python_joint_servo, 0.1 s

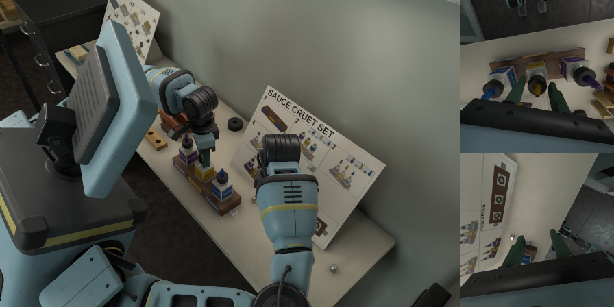R joints 140 54 -86 105 -73 106 -68, 475 -282 174, 0 1 -100, -84 -53 0, 50. L joints 132 11 -83 92 102 -99 -120, 468 -7 129, 0 0 -100, 38 93 0, 45. Torso joints 362. Base. Camera 82 -590 897, 44 52 -73, 77 -63 1
right.servo_j([2.438, 0.938, -1.497, 1.828, -1.274, 1.846, -1.195])
right.gripper.move(0.050)
left.servo_j([2.305, 0.199, -1.451, 1.600, 1.781, -1.723, -2.099])
left.gripper.move(0.045)
torso.move(0.362)
base.move(0.000, 0.000, 0.000)

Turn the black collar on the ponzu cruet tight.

right.servo_j([2.439, 0.939, -1.496, 1.829, -1.273, 1.848, -1.194])
left.servo_j([2.337, 0.202, -1.487, 1.602, 1.810, -1.692, -1.633])
torso.move(0.361)
